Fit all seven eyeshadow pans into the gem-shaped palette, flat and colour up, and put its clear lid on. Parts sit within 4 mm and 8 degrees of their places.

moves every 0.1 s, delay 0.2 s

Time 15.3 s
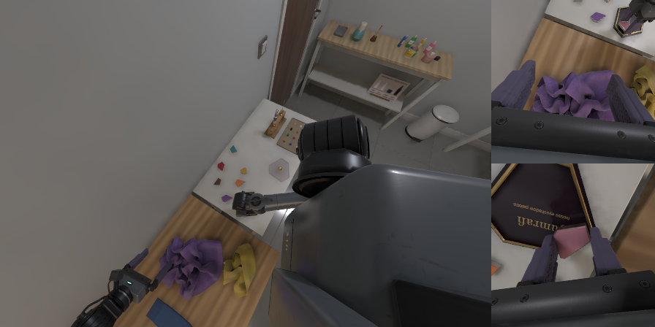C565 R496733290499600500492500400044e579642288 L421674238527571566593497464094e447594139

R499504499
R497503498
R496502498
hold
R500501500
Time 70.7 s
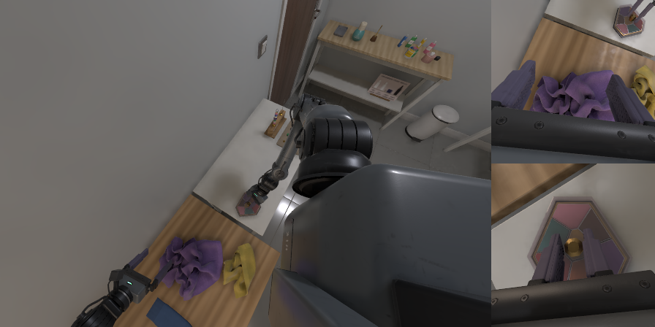C565 R504729296451579463440500580028e559611363 L421674238527571566593497464094e447594139

R518449513
R514459511
R508474506499500500500
R503488501
hold
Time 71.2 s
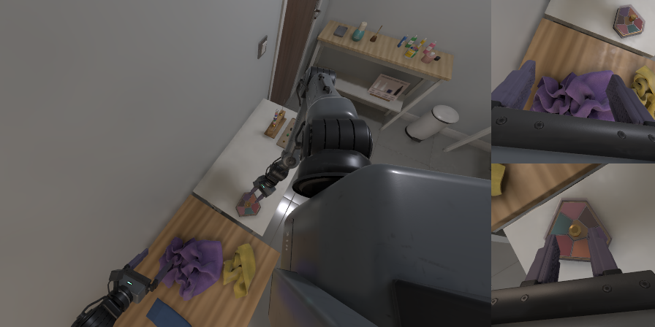C565 R512707302452580464440499580053e560591372 L421674238527570566593497464094e447594139

R500500500
hold
hold
hold
hold
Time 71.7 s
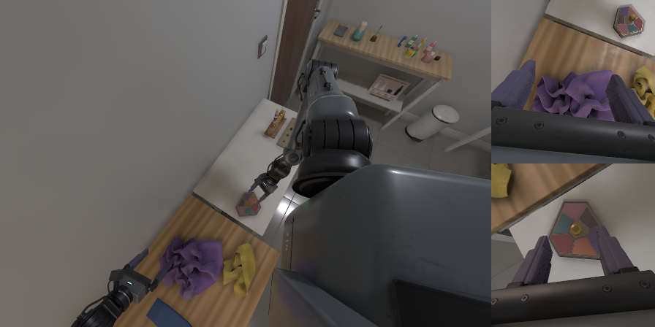C565 R512705302452580464440500580060e560590372 L421674238527571566593497464094e447594139

hold
hold
hold
hold
hold
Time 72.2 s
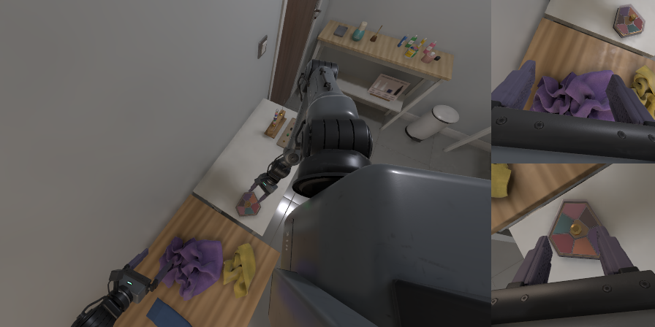C565 R512705302452580464440500580060e560590372 L421674238527571566593497464094e447594139

done
